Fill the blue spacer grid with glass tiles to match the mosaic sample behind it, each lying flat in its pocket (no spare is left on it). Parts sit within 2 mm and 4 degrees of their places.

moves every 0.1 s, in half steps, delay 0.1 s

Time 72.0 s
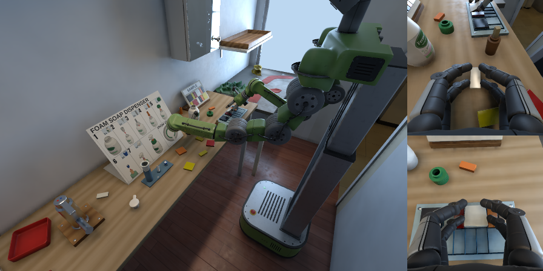C539 R544665531449579535556499583022t518479644i518517643m482530646r482472646e643645485 L496670476553561559574500433011t518514646i518486646m482483647r482518647e537629417

Lr500492499
Lm500506499r500492498
Lr500491498
Lm500507498
Lr500490497
R499500502 Lm500507498r500489497
Lm500508497r500488496
hold
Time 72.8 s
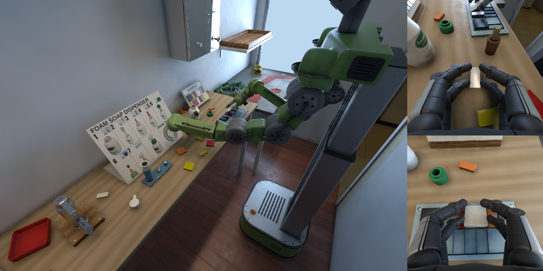C539 R544665531449579535556499583022t518479644i518517643m482530646r482472646e643645485 L496670476553561559574500433012t518514647i518486646m482484648r482518648e537629417

Lm500509497r500487496
Lm500509497r500487496
Lm500510496r500486495
hold
Rt500499500i500501500m500488497r500511497 Lm500511496r500485495
Rt500495501i500507502m500494499r500505499 Lr500485495
Rt500489502i500514503m500501500r500497500
Rt500488502i500516503m500505500r500494501 Lm500512496r500484494
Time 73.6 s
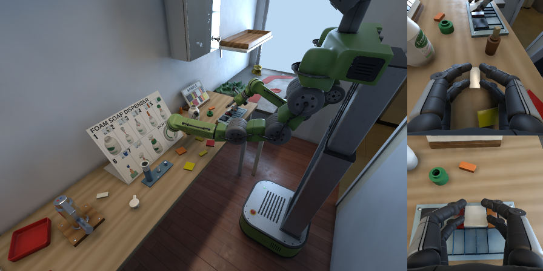C539 R544665531449579535556499583029t518476645i518521644m482530646r482471646e643645485 L496670476553561559574500433012t518514647i518486646m482483647r482517647e537629417

Rm500505500r500494501
Rm500504500 Lm500513496r500483494
Rr500497500 Lm500513495
Rt500499500r500497500 Lm500514495r500482493
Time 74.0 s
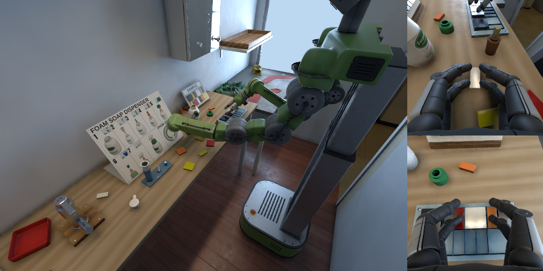C539 R543665531449578535556499583052t518466647i518534647m482535646r482466647e642645485 L496670476553561559574500433012t518514647i518486646m482484647r482517647e537629417

R500502500i500501500
Lm500515495r500481493
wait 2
R503484499t500504500i500496500m500496500r500504500 L503488499t500499500i500501500m500507498r500491497
R502466496500498500500t500505500i500495500m500495500r500505500 L503466499t500495498i500506498m500509497
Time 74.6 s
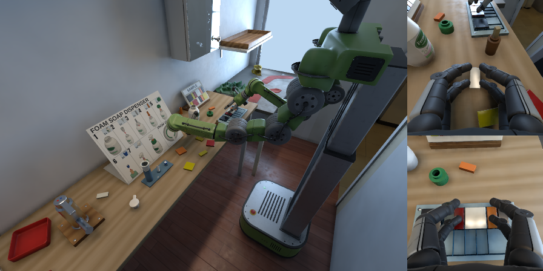C539 R543665531449579535556499583054t518465647i518535647m482535646r482465647e642645485 L496670476553561559574500433012t518514647i518486646m482483647r482516647e537629417

R497444492500496500500t500505500i500495500 L500438500t500492497i500511496m500514495r500487495
R492432485500490500500t500505500i500495500m500495500r500505500 L499418497t500491496i500512495m500517493r500485494
R469434464500476500500t500504500i500496500m500495500r500505500 L497400492500498500500t500495498
R448444444500462500500i500496499r500504499 L495388488500494500500t500499500i500501500m500512496r500489496
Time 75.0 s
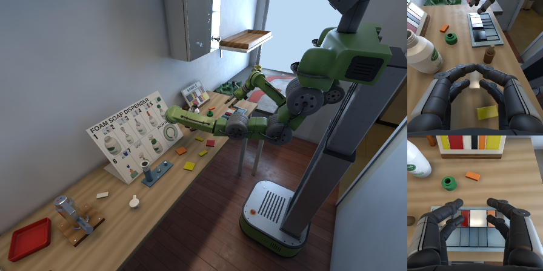C539 R541653528447579532550499586041t518472647i518529647m482530646r482470647e639642486 L496655476552561559575500433000t518507644i518495643m482483647r482516647e537622417

R433462434499456502500t500506498i500491498m500491498r500509498 L487386482500484500500t500503502i500496502m500507498r500493498
R426478430497452501500t500501500i500499500m500499500r500501500e441492515 L476392472500474500500t500503501
R424490429498450499500 L466412458498462499500t500501500i500499500m500509497r500491497
R422496428499448502500 L458434447498454499500t500496498i500506497m500515494r500486494
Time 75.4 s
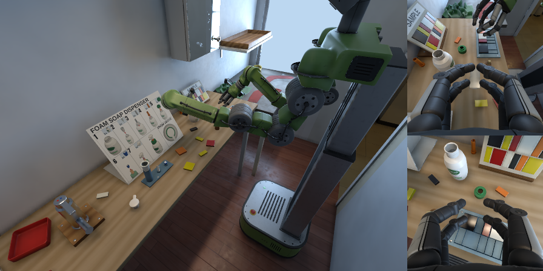C539 R526645514440579512519499598032t518475646i518524646m482524646r482476646e628639489 L491632471542562566584500446002t518510646i518492645m482483647r482517647e538608414

R422500428499448502500 L455454443500448500500t500494497i500508496m500516493r500484493
R422504428497450501500t500499500 L455470443499446502500i500506497m500516494r500484494
R424512429497450501500 L454482445497446501500t500499500i500501500m500512496r500489496
R423522431499452502500 L453488447498446499500t500503502i500496502m500507498r500493498
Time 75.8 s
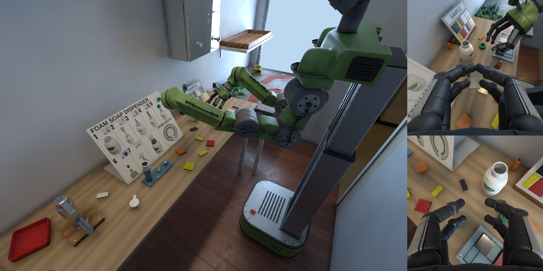C539 R508646497440579489481500598036t518474647i518526646m482526646r482474646e614635491 L480623459513563576598500483000t518507644i518495643m482484647r482516647e543609406

R426540437499458502500 L453492447499448502500t500503501
R436556445499464502500e466494501 L455496448499448502500t500501500i500499500m500509497r500491497e517534484
R456564464499478502500e480494499 L463500454497454501500t500496498i500506498m500514495r500485495e513532489
R474564480499490502500 L472500463498462499500t500494498i500508497m500516494r500484494
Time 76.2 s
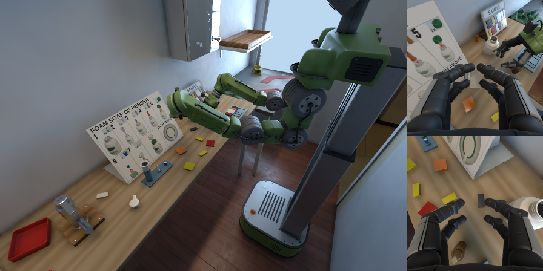C539 R493656483446579471453500588036t518473647i518526646m482526646r482474646e600631491 L468622447483564575598500522002t518510645i518492645m482483647r482517647e547615401

R487550491 L482504477500474500500i500506497
R493536496 L490508488499484502500t500499500i500501500m500512496r500489496
R498518499 L496506495t500503501i500496501m500507498r500493498
R502506501
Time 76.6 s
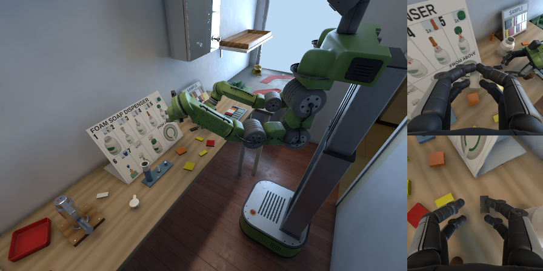C539 R490665481446579470451500587036t518473647i518526646m482526646r482474646e598632490 L463623442471564571592500538000t518508645i518494644m482483647r482516647e550619400

Lt500501500i500499500m500509497r500491497
Lt500496498i500506497m500515494r500486494
Lt500494497i500508496m500516493r500484493
Li500506497r500484494
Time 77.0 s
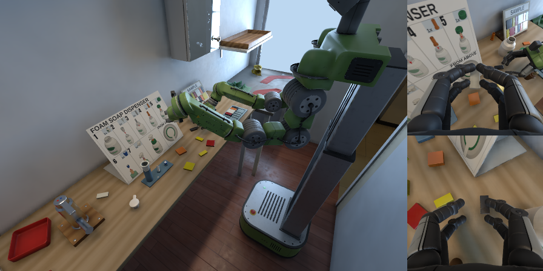C539 R490665481446579470451500587036t518473647i518526646m482526646r482474646e599633490 L463623442471564571592500538000t518508644i518494643m482483647r482516647e550619400

L504498502t500499500i500501500m500512496r500489496
R504500500 Lt500503501i500496502m500507498r500493498
L504498502
Lt500501500i500499500m500509497r500491497
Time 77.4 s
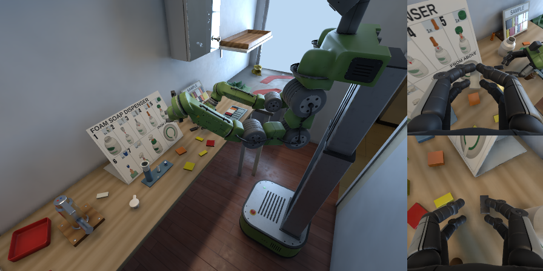C539 R490665481446579470451500587036t518473647i518526646m482526646r482474646e599633490 L463623442471564571592500538000t518509645i518493644m482483647r482517647e550619400

Lt500496499i500506498m500514495r500485495
Lt500494498i500508497m500516494r500484494
R503502499
R503512499 Lt500499500i500501500m500512496r500489496
R503518499 Lt500503501i500496501m500507498r500493498
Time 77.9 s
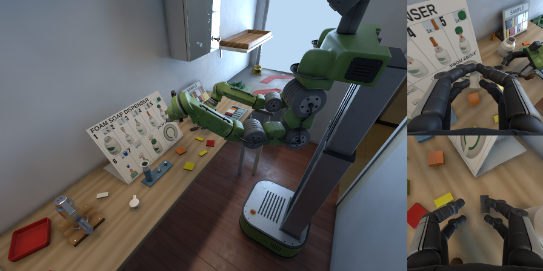C539 R490666481446578470451500587036t518473647i518526646m482526646r482474646e599633490 L463623443471564571592500538000t518507644i518495644m482483647r482516647e550619400

R503520499
R503516499500500500500 Lt500501500i500499500m500509497r500491497
R504512500 Lt500496498i500506497m500515494r500486494
R501506498 Lt500494498i500508497m500516494r500484494
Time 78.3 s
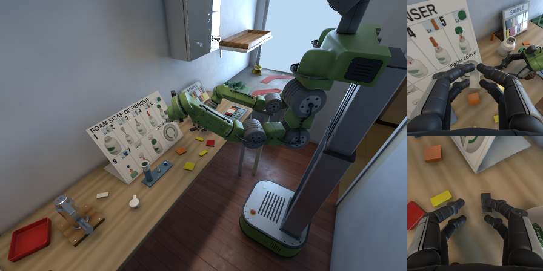C539 R490670481446579470451500587036t518473647i518526646m482526646r482474646e599634490 L463623443471564571592500538002t518510645i518492644m482483647r482517647e550619400

R496502498
R490500493 Lt500499500i500501500m500512496r500489496
R483500489 Lt500503501i500496502m500507498r500493498
R478500486
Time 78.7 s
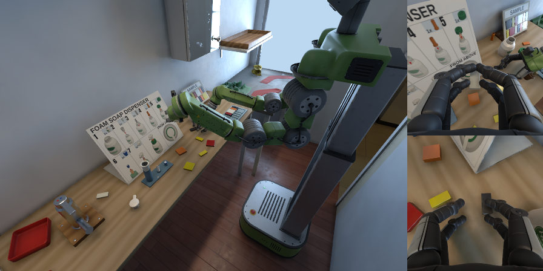C539 R489670480446579470451500587036t518473647i518526646m482526646r482474646e598634490 L463623443471564571592500538000t518507645i518495644m482483647r482516647e550619400

R476500485 Lt500501500i500499500m500509497r500491497
R476500485 Lt500496498i500506497m500515494r500486494
R478500486 Lt500494497i500508496m500516493r500484493
R485498490m500501501r500499501 Lt500496498i500506497m500516494r500484494
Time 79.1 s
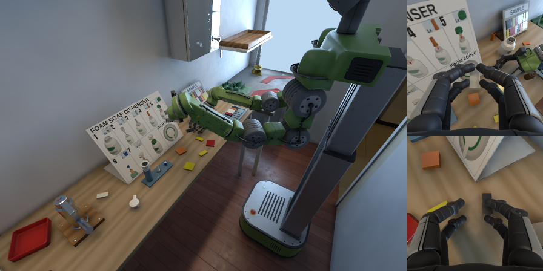C539 R483671477446579470451500587036t518473647i518526646m482526646r482474646e593631489 L463623443471564571592500538000t518509645i518493644m482483647r482516647e550619400

R496496495 Lt500499500i500501500m500512496r500489496
R502490501 Lt500503502i500496502m500507498r500493498
R504480502 Lt500503501
R504480502 Lt500501500i500499500m500509497r500491497
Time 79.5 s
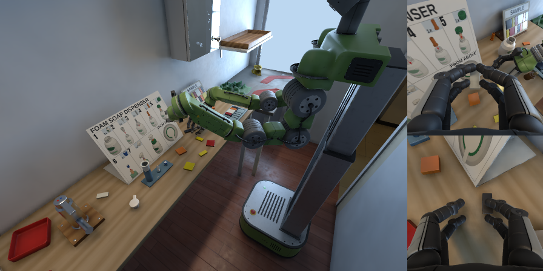C539 R481670476446579470451500587036t518473647i518526646m482527647r482473647e591630489 L463623443471564571592500538000t518508645i518494644m482483647r482517647e550619400

R504490500 Lt500496498i500506497m500514494r500486494
Lt500494498i500508497m500516494r500484494
Lm500516494r500484494
Lt500499500i500501500m500512496r500488496
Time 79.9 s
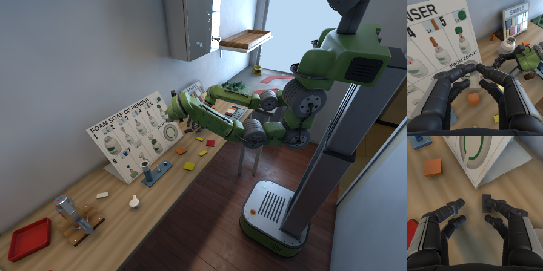C539 R481667476446579470451500587036t518473647i518526646m482527647r482473647e591629489 L463623443471564571592500538000t518507645i518495644m482484647r482516647e550619400

R506492501t500498500i500503500m500502499r500499499 Lt500503501i500496501m500507498r500493498
R511480501
R523470498498500504500 Lt500501500i500499500m500509497r500491497
R538466492494502508500m500501500r500499500 Lt500496498i500505498m500514495r500485495
R527474500489502517500 Lt500494498i500508497m500516494r500484494
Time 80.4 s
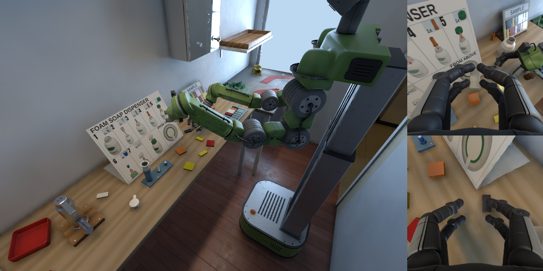C539 R483664476445578469451500587041t518472647i518528646m482528646r482472646e593630489 L463623443471564571592500538002t518510645i518492644m482483647r482517647e550619400

R494490517485502528500 Li500506497
R467506530486504527500 Lt500499500i500501500m500512496r500489496
R457518532491502518500 Lt500503501i500496502m500507498r500493498
R462522521495502509500
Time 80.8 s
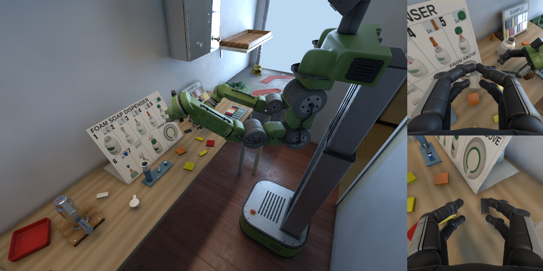C539 R482661478433565464453500588041t518472647i518529646m482529646r482472646e600635490 L463623443471564571592500538000t518507645i518494644m482483647r482516647e550619400

R478524509 Lt500501500i500499500m500509497r500491497
R492516503 Lt500496498i500506497m500515494r500486494
Lt500495497i500508496m500516493r500484493
Lt500496498r500484494
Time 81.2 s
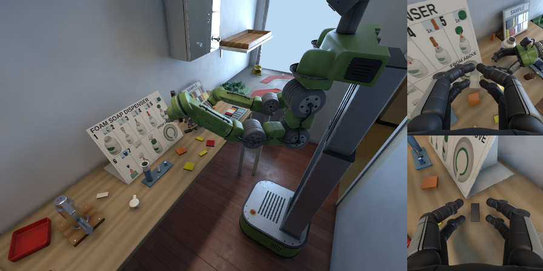C539 R476665481430562463454500589041t518472647i518529646m482529646r482472646e596635492 L463623443471564571592500538000t518509645i518493644m482483647r482516647e550619400

L504500502t500499500i500501500m500512496r500489496
Lt500503502i500496502m500507498r500493498
hold
Lt500500499i500499500m500510497r500490497
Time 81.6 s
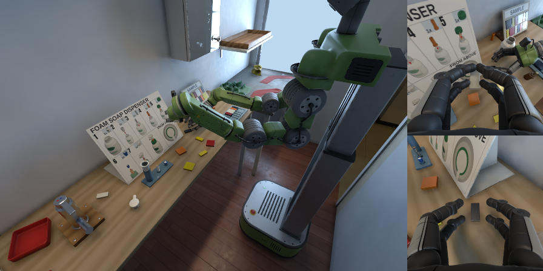C539 R476665481430562464454500589041t518472647i518529646m482529646r482472646e596635492 L463623443471564571592500538000t518508645i518494644m482483647r482517647e550619400

R501504498t500504500i500497500m500497500r500503500 Lt500495498i500506497m500515494r500485494
R494520495t500509500i500491500m500491500r500509500 Lt500495498i500508497m500516494r500484494
R488530494t500512500i500488500m500489500r500512500
R491522495t500510500i500488500m500489500r500511500 Lt500501501i500499501m500510497r500490497
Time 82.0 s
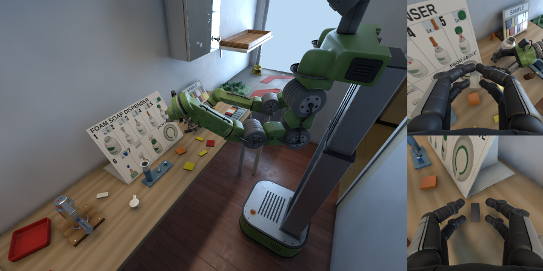C539 R475667480430562464454500589034t518476647i518526646m482526646r482475646e595635492 L463623443471564571592500538000t518507644i518494644m482483647r482516647e550619400

R498512499t500503499i500496499m500496499r500504499 Lt500503501i500496501m500507498r500493498
Rt500506498i500492497m500491497r500509497
Rt500508496i500489495m500487495r500513495 Lt500500499i500501499m500510496r500490496
Rt500508497 Lt500495498i500507497m500515494r500485494
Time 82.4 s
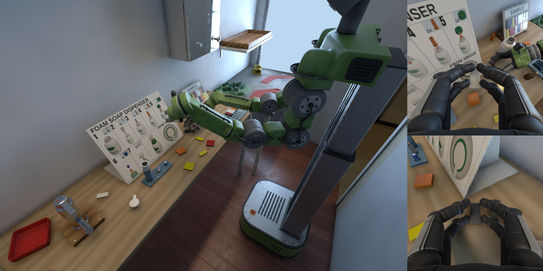C539 R474670480430561464454500589015t518485646i518515645m482518646r482483646e594635492 L463623443471564571592500538002t518510645i518492645m482483647r482517647e550619400

Rt500504499i500494498 Li500508497m500516494r500484494
Rt500501500i500498500 Lr500484494
Lt500501501i500499501m500509497r500490497
Lt500503501i500496502m500507498r500493498
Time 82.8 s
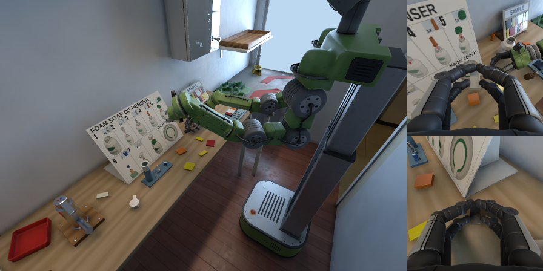C539 R474670480430561464454500589000t518492643i518507642m482517646r482483646e594635492 L463623443471564571592500538000t518508645i518495644m482483647r482516647e550619400

Li500496501
Lt500499499i500501499m500510496r500490496
Lt500495498i500507497m500515494r500484494
R504496500 L503500499t500494498i500507497m500516494
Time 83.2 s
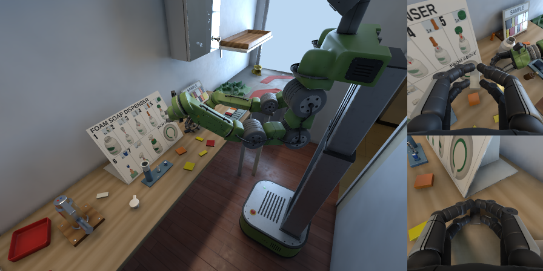C539 R474670480430562464454500589000t518492643i518506643m482517646r482483646e594635492 L463623443471564571592500538000t518509645i518493644m482483647r482517647e550619400

R506480501 L504508497r500484494
R510456498500502500500 L502514496t500501500i500499500m500509497r500490497
R518430496500506500500 L503514499t500503501i500496501m500507498r500493498
R532414490500510500500 L504512502
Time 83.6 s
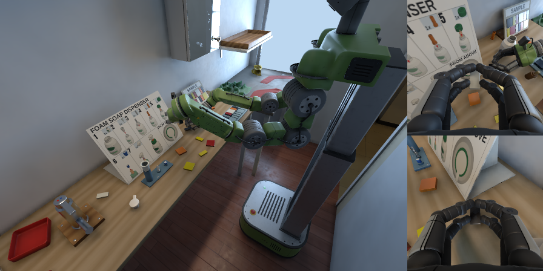C539 R475664480430562465455500589000t518492643i518506643m482517646r482483646e595634491 L463625442471564571592500538000t518508645i518494644m482483647r482517647e550620400

R556404484500518500500 L504508502t500499500i500501500m500510497r500489497
R579406482501526498500 L504502502500498500500t500495498i500507497m500515494r500484494
R600418484501534498500e575510476 Li500508497m500516494
R612434492501536498500e583516478 L504498500500500500500
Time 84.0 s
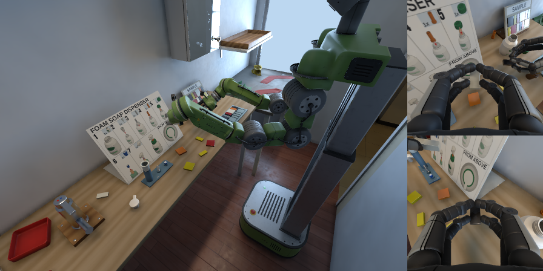C539 R488644477425562476470500595000t518492643i518506643m482517646r482483646e604634488 L463627442470564571592500539000t518507645i518494644m482483647r482516647e551621400

R620450503499538497500 Lt500501500i500499500m500510496r500491496
R621462517499538497500 L502498501t500503501i500496502m500507498r500493498
R622476534499536497500
R618484550499534497500 Lt500499500i500501500m500510497r500489497
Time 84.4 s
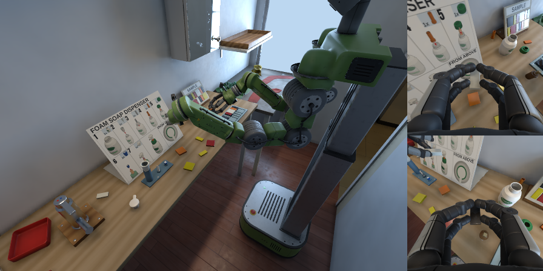C539 R514634479422563498497500600000t518492643i518506643m482517646r482483646e624637484 L463626442471564571592500539001t518509645i518493644m482483647r482517647e550621400

R609494567502532496500 Lt500495498i500507497m500515494r500484494
R591504585502530496500 Li500508496m500516493r500484493
R561516604499526497500 Lm500516494
R529530614499522497500 Lt500501500i500499500m500510497r500491496
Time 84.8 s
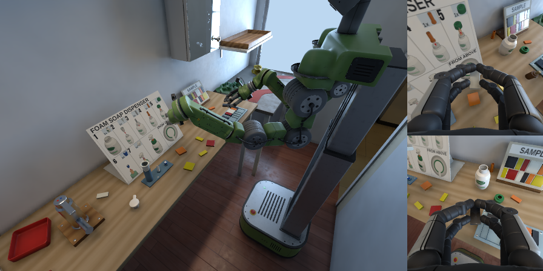C539 R535633495424564515520500598000t518492643i518506643m482517646r482483646e644637484 L463626442471564571592500539000t518508644i518495643m482483647r482516647e550621400

R491548610501516498500 Lt500503501i500496502m500507498r500493498
R464562592e466524505 Le500498500
R458568564503504499500 Lt500499500i500501500m500510497r500490497
R465562538 Lt500495498i500507497m500515494r500484494
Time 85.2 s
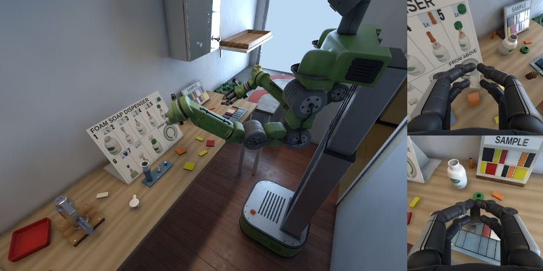C539 R531644517427565522529500596000t518492643i518506643m482517646r482483646e643640484 L463627443471565571592500539002t518510645i518492645m482483647r482517647e550621400

R479548519 Li500508496m500516494
R492534507 Lt500496498
R497518501 Lt500501501i500499501m500509497r500490497
Lt500503501i500496502m500507498r500493498
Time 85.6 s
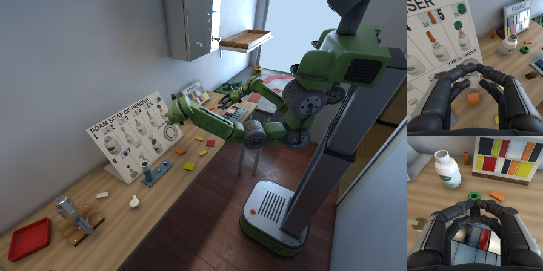C539 R527654520427565523529500596000t518492643i518506643m482517646r482483646e640643485 L463627442471564571592500539000t518508644i518495643m482484647r482517647e551621400

Li500496501
R502500501 Lt500499499i500501499m500510496r500489496
Lt500495498i500507497m500515494r500484494
Lt500494498i500507497m500516494
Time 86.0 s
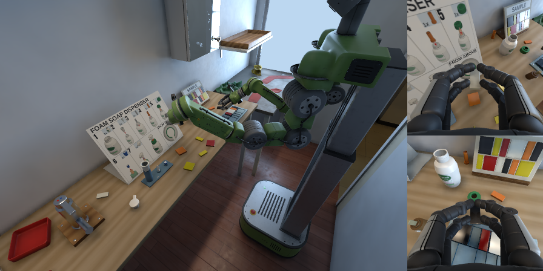C539 R527654521427565523529499596000t518492643i518506643m482517646r482483646e640644485 L463627442471564571592500539000t518509645i518493644m482483647r482517647e550621400

B498500500
Lt500502501i500498501m500508498r500491497 B488502500
Lt500503501i500496501m500507498r500493497 B478504500
R507494495499500502500 Li500497501 B475504500
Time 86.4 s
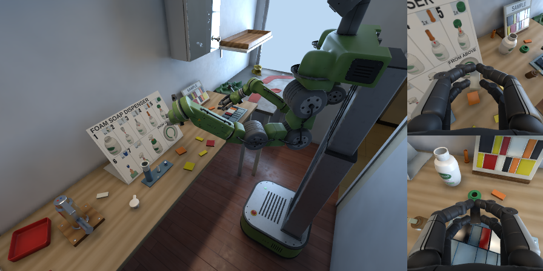C539 R528655519427565522529500596000t518492643i518506643m482517646r482483646e642644484 L464627441471565570592499539000t518508645i518494644m482483647r482517647e552621399

Lt500499499i500501499m500511496r500489496 B484502500
Lt500495498i500507497m500516494r500484494 B493496507
R493508510 Lt500495498i500508497 B497485523
Li500506498 B495473541
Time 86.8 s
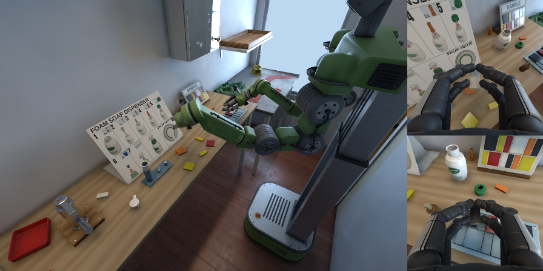C539 R534653512426564522528500596000t518492643i518506643m482517646r482483646e647644480 L472626433469564570592500540000t518508644i518494643m482484647r482517647e558621394

Lt500501501i500499501m500509497r500490497 B492467550
Lt500503501i500496502m500507498r500493498 B491468548
Li500496501 B492476536
Lt500499499i500501499m500510496r500489496 B496489517
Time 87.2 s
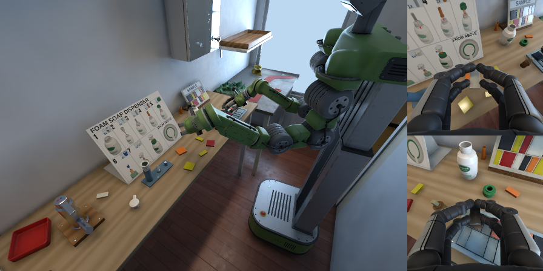C539 R533654508424564510514501599000t518492643i518506643m482517646r482483646e650644489 L482626421460564565585500553001t518509645i518493645m482483647r482517647e573621393

Lt500495498i500507497m500515494r500484494
Li500507497m500516494
hold
Lt500502501i500497501m500507497r500492497
